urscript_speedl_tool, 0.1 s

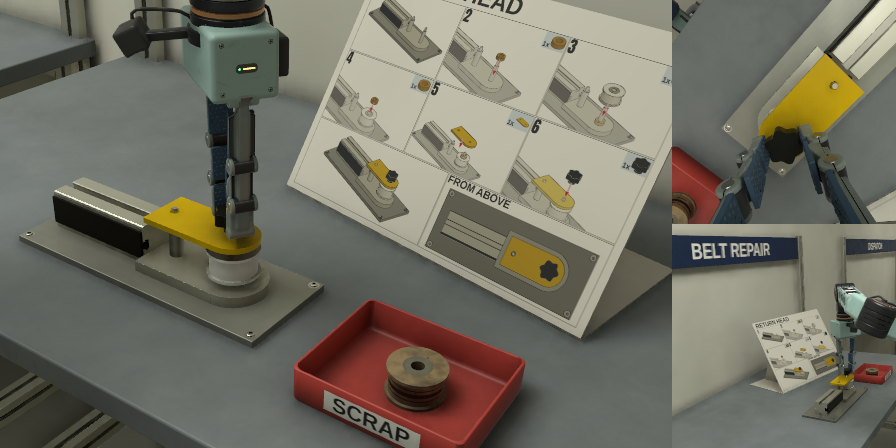R -81 402 739, 1 100 0, -41 0 91, 34. Camera 504, 2 49 87, 100 -5 0

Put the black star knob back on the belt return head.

speedl(in_tool([0.000, 0.000, 0.000, -0.02, -0.01, 0.05]), a=5)
rq_move(167)
